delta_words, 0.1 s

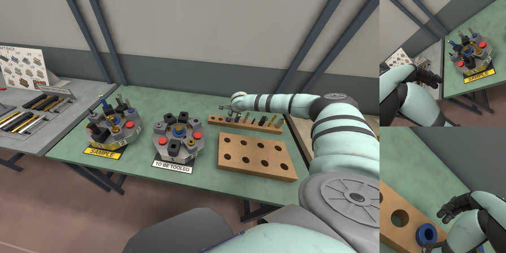R 254 520 566, 0 100 0, 31 0 95, 42, tips 13 13 104, 20 67 105, 6 67 105. L -391 159 43, 0 100 0, 33 0 -95, 81, tips 13 10 103, 18 -89 104, 3 -90 105. Base. Head -19 44. Camera 1435, 2 74 68, 100 -2 0

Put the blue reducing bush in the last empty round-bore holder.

R down 16t500500500i500500500m500501500 L right 0 B500500500
